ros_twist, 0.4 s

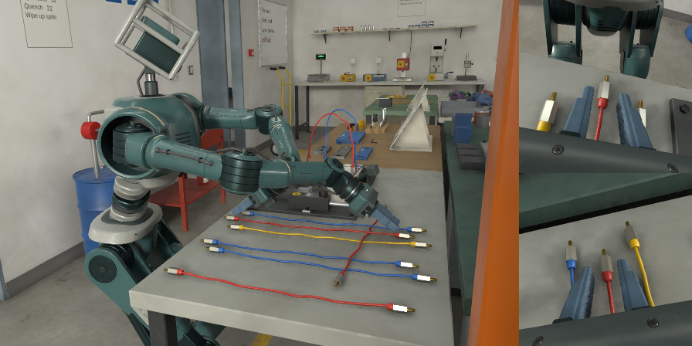R 696 -168 39, 77 -18 -61, -23 -97 0, 28. L 280 -60 38, -77 18 -61, 24 97 -2, 28. Base. Camera 480 -1260 469, -11 96 -26, 99 11 -3

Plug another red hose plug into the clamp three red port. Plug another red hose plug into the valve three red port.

right_twist: {linear: {x: 0.004, y: 0.002, z: -0.046}, angular: {x: 0.00, y: 0.00, z: -0.02}}
right_gripper: {position: 0.028}
left_twist: {linear: {x: -0.004, y: 0.003, z: -0.045}, angular: {x: 0.00, y: 0.00, z: -0.01}}
left_gripper: {position: 0.028}
cmd_vel: {linear: {x: 0.000, y: 0.000}, angular: {z: 0.000}}
